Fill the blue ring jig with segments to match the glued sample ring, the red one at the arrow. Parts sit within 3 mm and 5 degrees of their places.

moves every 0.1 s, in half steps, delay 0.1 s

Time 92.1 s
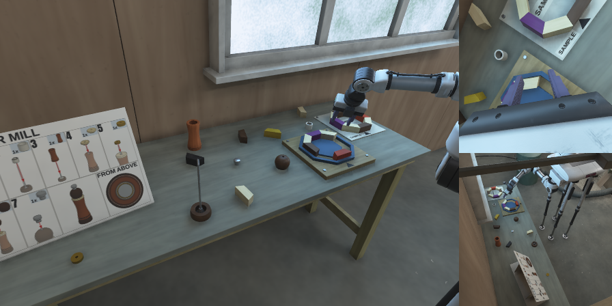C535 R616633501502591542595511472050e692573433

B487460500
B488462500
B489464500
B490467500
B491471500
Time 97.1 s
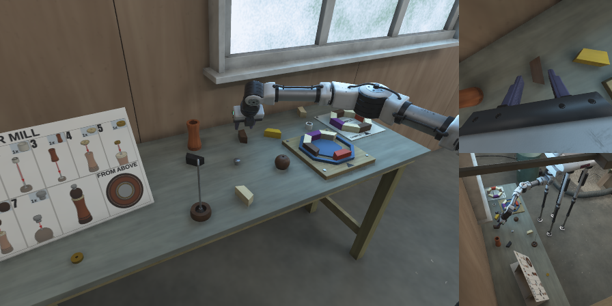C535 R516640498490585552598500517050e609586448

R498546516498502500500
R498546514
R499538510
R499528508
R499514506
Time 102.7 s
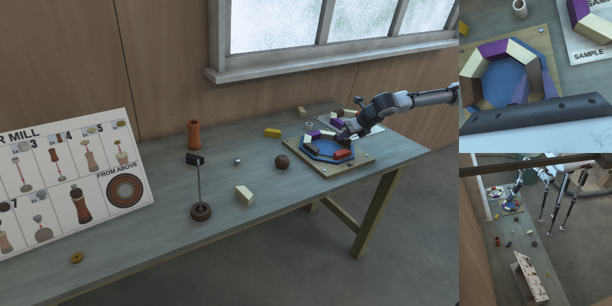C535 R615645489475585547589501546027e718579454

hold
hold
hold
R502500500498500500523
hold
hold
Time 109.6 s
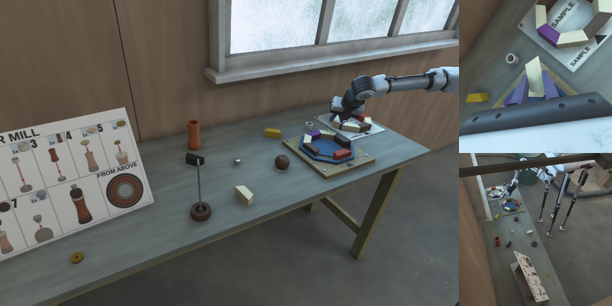C535 R611633502498583556598513484027e701573462

R528504399496514487500e486478500
R527510407496516487500e475482505
R516514425495516489500e466490510
R503516448495514491500
R497512473
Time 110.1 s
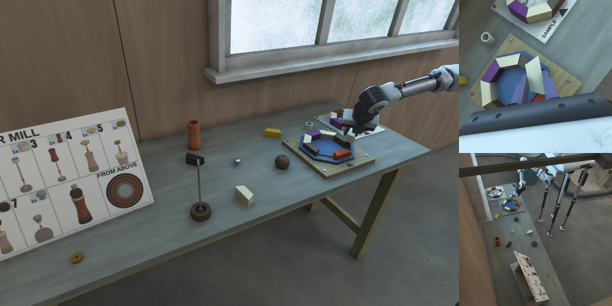C535 R618635478512584552596503473027e697568462

hold
hold
hold
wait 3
R498500500
hold
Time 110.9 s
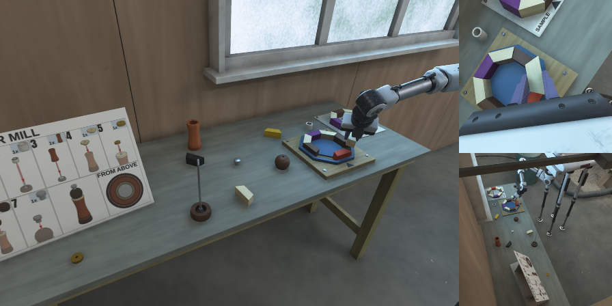C535 R617636474516585551595500470027e694569463

hold
hold
R504508497498502500500
R504518497
R502526498
R498528500
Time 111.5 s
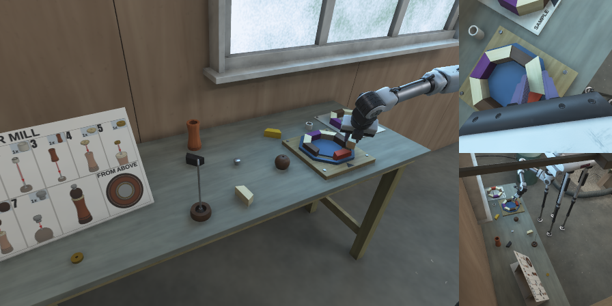C535 R618639474517585550595500469027e694570464

R496526501
R496526501
R496522499
R498520500
R500514500
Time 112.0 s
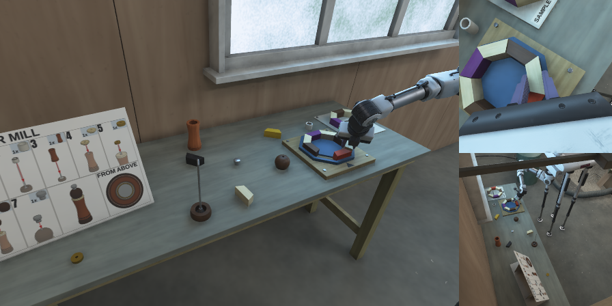C535 R617645474516585550595500469027e692574465

R500508500
R500504500
hold
hold
R500500500498500500523
hold
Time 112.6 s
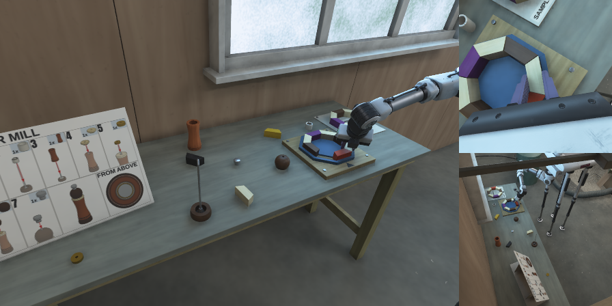C535 R617647474517585550595500469027e692575465

hold
hold
hold
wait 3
R497476494502500502500
R488456484502498502500e499472496
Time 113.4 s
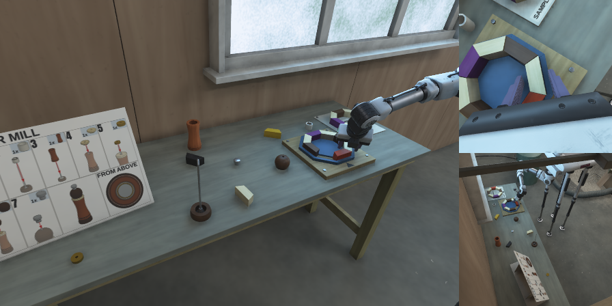C535 R617647474517586549595499469050e692575465

R465450473499490506500
R440460464499482510500
R417476457498474512500
R404492451498468512500
R398500446496464512500e436510514
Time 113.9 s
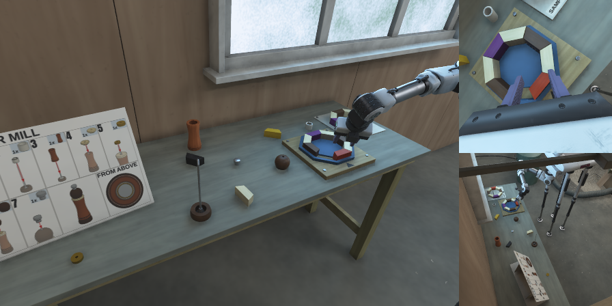C535 R605637467505586550598506480050e686571466

R399502442499466510500e426504510
R404502437499468508500
R406502433499468508500
R408500433499470508500
R408500433501472506500
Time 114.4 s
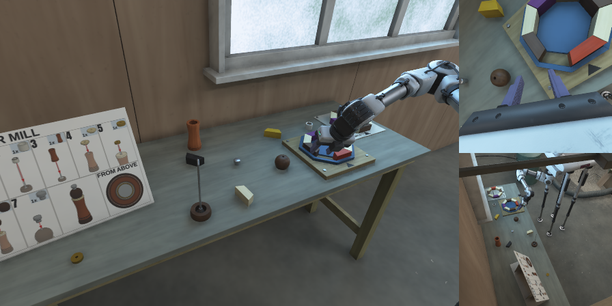C535 R579637451483587547598514511050e666574468

R408498433501474504500e407502488
R408498433500476502500e409498484
R410496436500478502500e410500478
R409496437502480500500e409500472
R407494437502482498500
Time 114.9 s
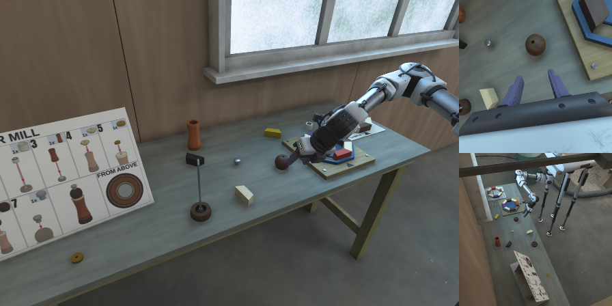C535 R555637433470586542593517533050e642575465

R407492437504482497500
R409492439507482495500
R411496442509484493500e409496443
R413500444510484489500e410498436
R416506448510486487500e414500430
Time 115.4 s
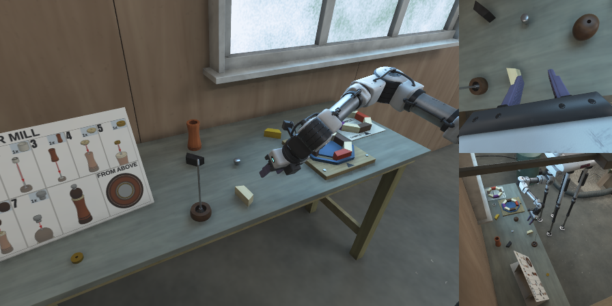C535 R531635417467585541587510548050e617575452

R436518465509490491500
R458526482507494493500
R480520495
hold
hold
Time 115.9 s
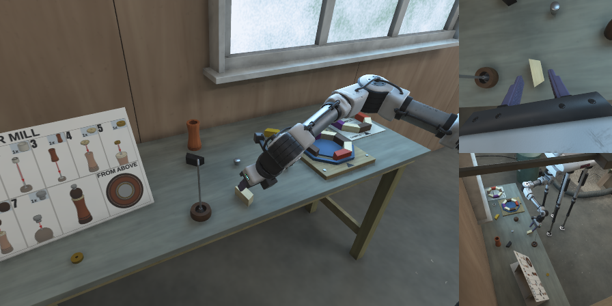C535 R516640409471585544583500555050e602577439

hold
hold
hold
R497516506
R494536511
R494548513500498500500
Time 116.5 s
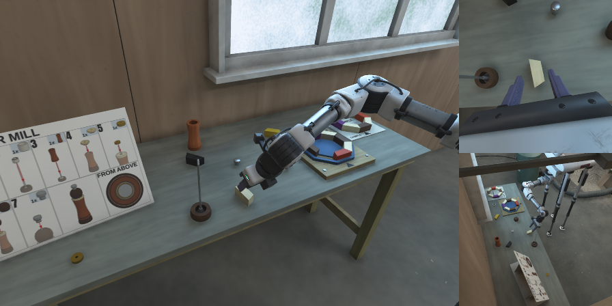C535 R516641409471585544583500555050e602578440

R494548511
R495536509
R495526505
R497514504
hold
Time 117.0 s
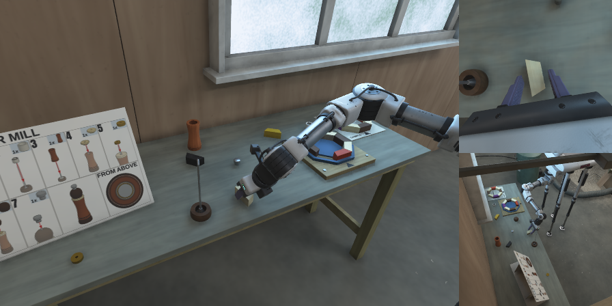C535 R515651412470585544583500556050e601584440

hold
R502500500500500500460
R500500500500500500460e498494498
R500500500500500500460e498494498
R500500500500500500460e498494498
R500500500500500500470e500500500
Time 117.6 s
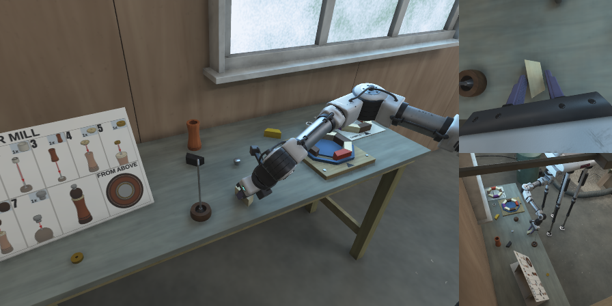C535 R515652412471585544583500556030e601584440

hold
hold
hold
R506476497
R515456496500496502500
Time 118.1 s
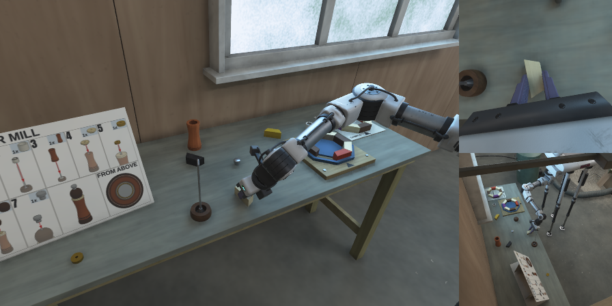C535 R515652412471585544583500556027e601584440

R535450509500488502500
R557464528498478500500e569468558
R572476548498472500500e593470571
R581484557496470499500e611478573
R587486562496474499500e622486569
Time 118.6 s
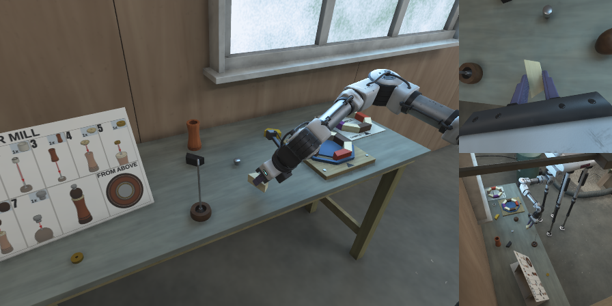C535 R528642419462585537572502569027e615577451

R589486562496478497500e624486557
R589484562498484498500e621486544
R588484564498488498500e624486535
R590488564498486498500e630488525
R591490563500484498500
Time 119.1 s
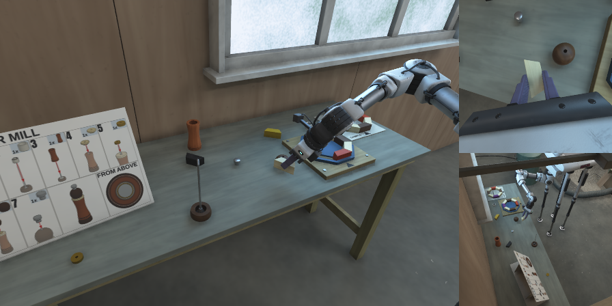C535 R551637435457586528560503580027e647573466

R591492561502482498500
R591494561504480499500
R593496561504478499500
R593494559502478498500
R590490554502478498500e630496463
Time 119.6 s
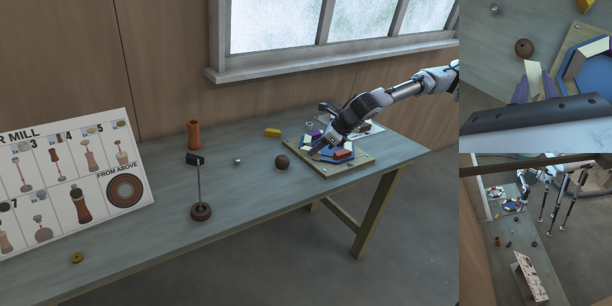C535 R575635451453585522544500590027e683572467

R584492552502480500500
R563506539500486502500
R541518524500490502500
R519516511
hold
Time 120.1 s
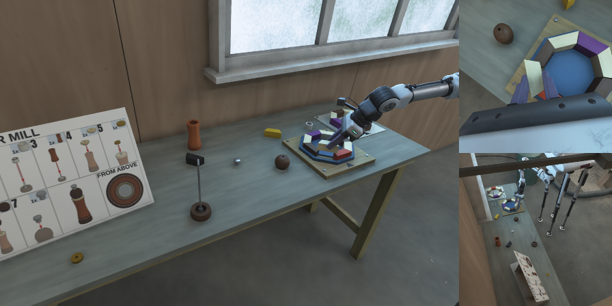C535 R592636461449585517531500595027e710575458

R500500500
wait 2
R498506500498500500500
R498514498
R500522498498502500500
R502526502
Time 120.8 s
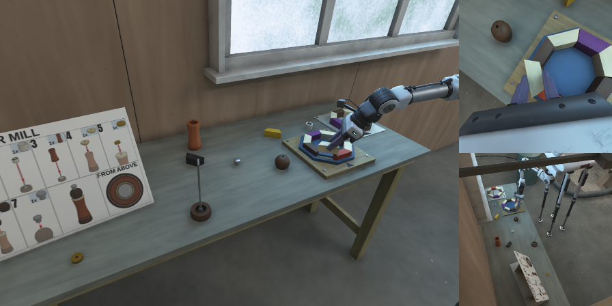C535 R592638461449585516531501595027e710576458

R501526504
R501526506
R502524502
R502520502
R502514500
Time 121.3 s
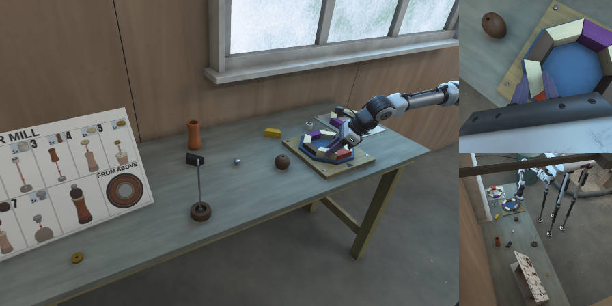C535 R592645462450585516532501595027e710580459

R500508500
hold
hold
hold
R500500500500500500523
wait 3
